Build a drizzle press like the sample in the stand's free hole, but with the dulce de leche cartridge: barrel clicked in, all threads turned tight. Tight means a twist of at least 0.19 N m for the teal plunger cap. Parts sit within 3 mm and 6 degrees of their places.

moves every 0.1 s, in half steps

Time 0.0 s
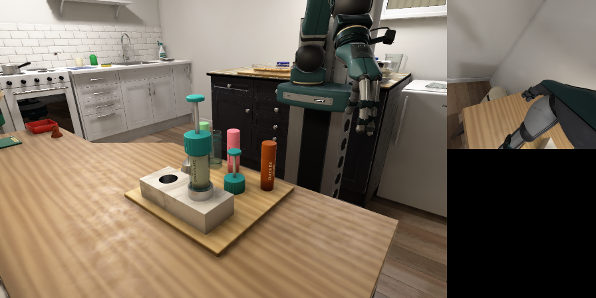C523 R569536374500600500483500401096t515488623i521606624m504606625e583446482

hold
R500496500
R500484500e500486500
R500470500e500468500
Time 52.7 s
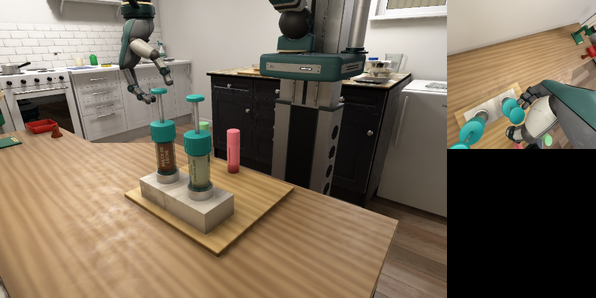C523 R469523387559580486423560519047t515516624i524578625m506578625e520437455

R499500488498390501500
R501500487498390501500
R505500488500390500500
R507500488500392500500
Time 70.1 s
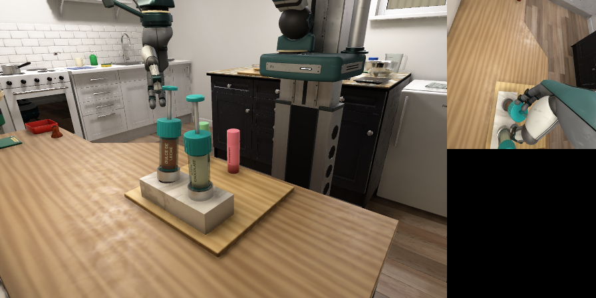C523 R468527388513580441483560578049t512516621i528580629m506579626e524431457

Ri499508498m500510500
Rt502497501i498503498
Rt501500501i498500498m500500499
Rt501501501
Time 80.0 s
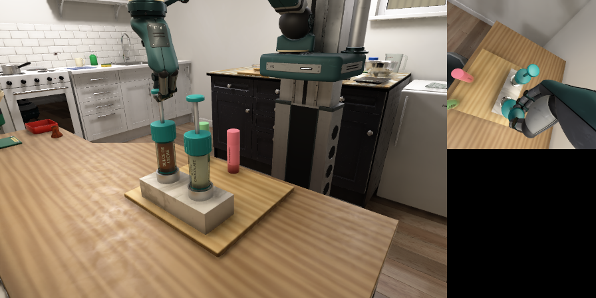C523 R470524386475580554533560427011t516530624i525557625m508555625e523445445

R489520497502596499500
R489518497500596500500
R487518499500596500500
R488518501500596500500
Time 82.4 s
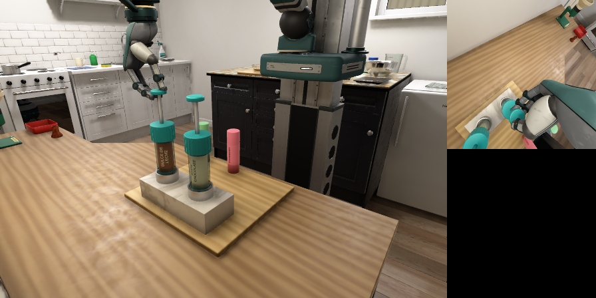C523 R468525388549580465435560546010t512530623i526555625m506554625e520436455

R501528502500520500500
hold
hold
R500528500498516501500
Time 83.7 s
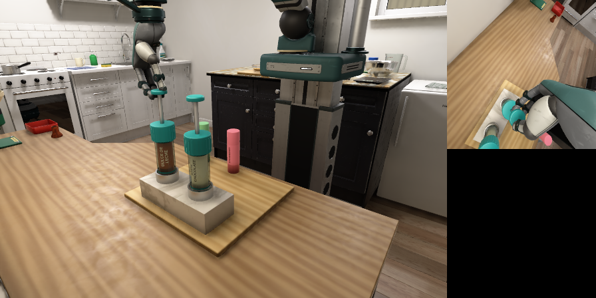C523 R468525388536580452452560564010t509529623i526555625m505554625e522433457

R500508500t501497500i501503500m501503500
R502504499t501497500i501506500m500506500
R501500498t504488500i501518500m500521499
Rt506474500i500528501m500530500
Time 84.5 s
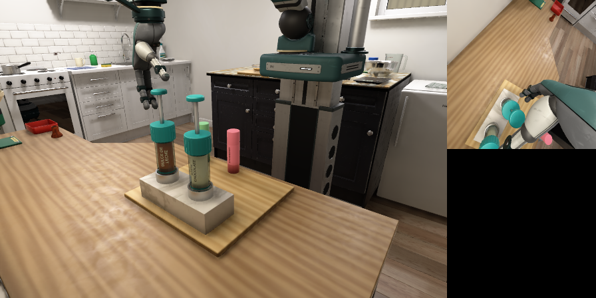C523 R468525388536580452453560564096t515487623i526604625m506604626e523432457

hold
R499500502
hold
R499500502500502500500
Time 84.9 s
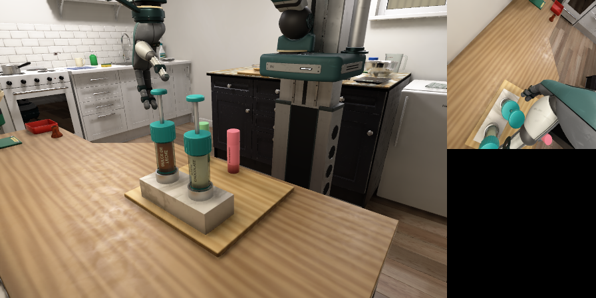C523 R468525388536580451453560564096t515488623i524605624m506606626e523432457

R499496502
R499472502
R501442502
R506418509
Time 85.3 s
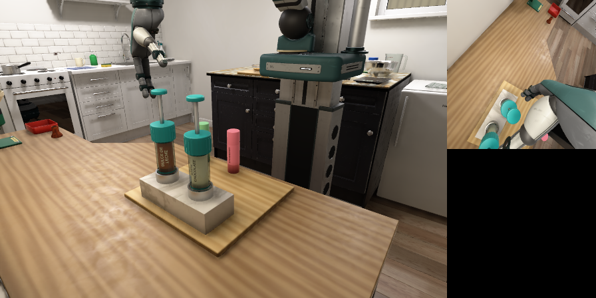C523 R468516389535580451453560565096t515488623i524606624m506606626e524430459

R515410519
R528424534
R539444545
R537462544
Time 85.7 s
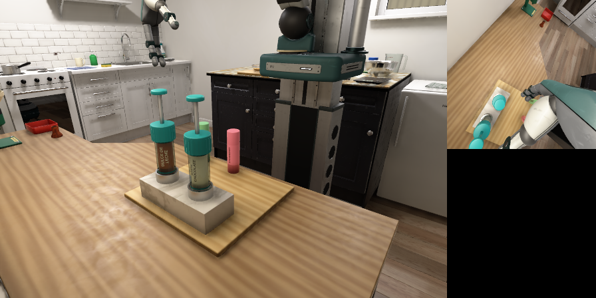C523 R474501397535580451453560564096t515488623i524605624m506606626e531420467

R530476533
R515490517
hold
R500502500
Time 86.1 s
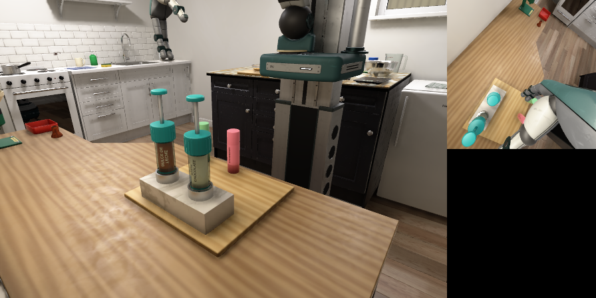C523 R477498400535580451453560565096t515488623i524606624m506606626e535415471

hold
hold
hold
hold
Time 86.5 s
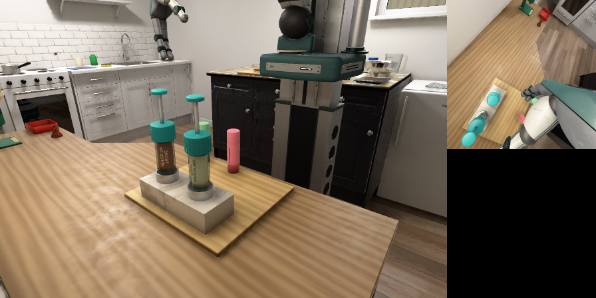C523 R477499400535580451453560565096t515488623i524606624m506606626e535415471

hold
hold
hold
hold
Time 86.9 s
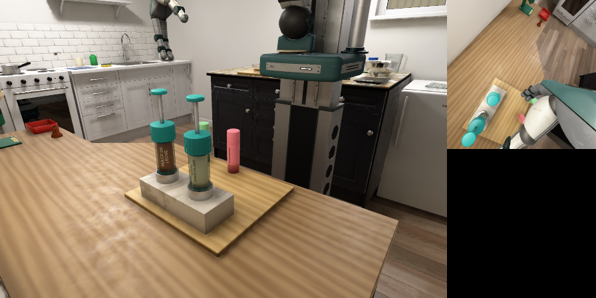C523 R477499400535580451453560565096t515488623i524606624m506606626e535416471

hold
hold
hold
hold
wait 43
done
